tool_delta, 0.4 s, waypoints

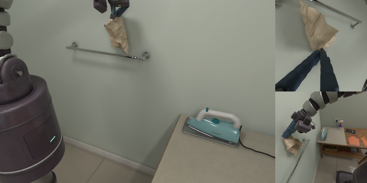R -130 185 1190, -8 55 83, -100 0 -10, 1. Camera 1599, -1 52 86, 100 2 0

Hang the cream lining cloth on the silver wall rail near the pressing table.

R635506586503504503499
